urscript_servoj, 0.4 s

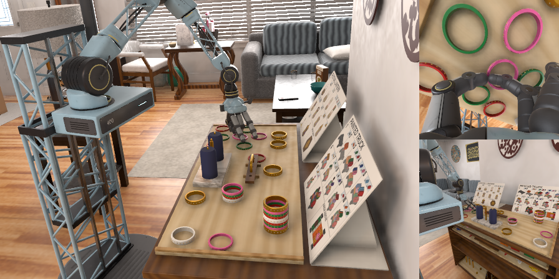R joints -79 53 -30 111 40 27 63, 433 482 29, 10 -7 -99, 76 -64 12, 0, tips 0 -14 158, 30 118 163, 0 8 160, -30 115 165. Torso joints 575. Base. Camera 1045 -1045 723, -41 82 -40, 91 41 -7
servoj([-1.3855, 0.9250, -0.5282, 1.9300, 0.6965, 0.4670, 1.1034])
rq_move(255)
set_thumb([0.000, -0.014, 0.158])
set_index([0.030, 0.118, 0.163])
set_middle([0.000, 0.008, 0.160])
set_ring([-0.030, 0.115, 0.165])
set_torso([0.575])
set_base([0.000, 0.000, 0.0000])

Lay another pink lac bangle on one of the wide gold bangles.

servoj([-1.3012, 0.9076, -0.5509, 1.8655, 0.6369, 0.5259, 1.0136])
rq_move(254)
set_thumb([0.000, -0.010, 0.156])
set_index([0.030, 0.109, 0.168])
set_middle([0.000, 0.000, 0.156])
set_ring([-0.030, 0.116, 0.164])
set_base([0.000, 0.000, 0.0004])
